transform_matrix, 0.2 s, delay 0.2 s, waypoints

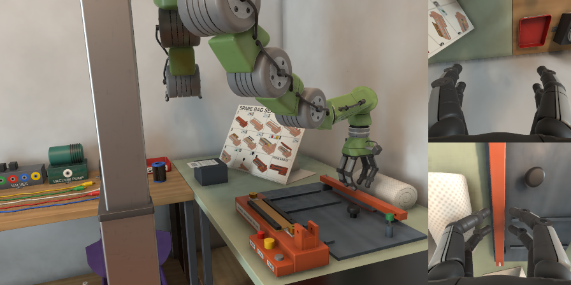R 577 62 81, -1 0 -100, -100 -5 1, 31, tips 19 -24 147, 18 23 147, -18 23 146, -18 -23 147. L 184 770 329, 5 25 -97, -99 12 -2, 126, tips 18 74 147, 18 -74 147, -18 -74 147, -18 74 147. Base. Camera -116 -852 472, 25 94 -22, 96 -27 -6
right matrix: 0.051 -0.999 -0.005 0.577 -0.999 -0.051 0.000 0.062 -0.001 0.005 -1.000 0.081; gripper: 0.031; thumb: 0.019 -0.024 0.147; index: 0.018 0.023 0.147; middle: -0.018 0.023 0.146; ring: -0.018 -0.023 0.147
left matrix: -0.117 -0.992 0.047 0.184 -0.959 0.125 0.253 0.770 -0.257 -0.015 -0.966 0.329; gripper: 0.126; thumb: 0.018 0.074 0.147; index: 0.018 -0.074 0.147; middle: -0.018 -0.074 0.147; ring: -0.018 0.074 0.147
base: 0.000 0.000 0.000

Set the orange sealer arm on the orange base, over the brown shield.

right matrix: 0.060 -0.998 0.000 0.577 -0.998 -0.060 -0.002 0.062 0.002 0.000 -1.000 0.080; thumb: 0.018 -0.024 0.147; index: 0.018 0.023 0.146; middle: -0.018 0.023 0.147
left matrix: -0.115 -0.992 0.044 0.185 -0.958 0.123 0.258 0.770 -0.262 -0.013 -0.965 0.329
